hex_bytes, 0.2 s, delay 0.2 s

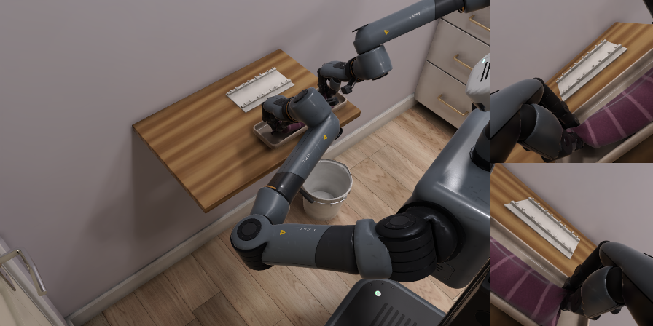R 220 993 1059, -8 99 9, -65 -12 75, 0, tips 17 38 125, 24 52 125, 6 47 125, -14 43 56. L 76 996 942, -9 99 9, 58 13 -80, 0, tips 17 -35 124, 24 -52 126, 6 -48 124, -14 -43 57. Base. Camera 1887, -1 78 63, 100 1 0

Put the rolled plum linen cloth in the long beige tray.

7FC82E8477F580B7FFFFF8008008008008008008008008008008008007FA7CF8457F77FD804FFF800800800800800800800800800800800800800800800
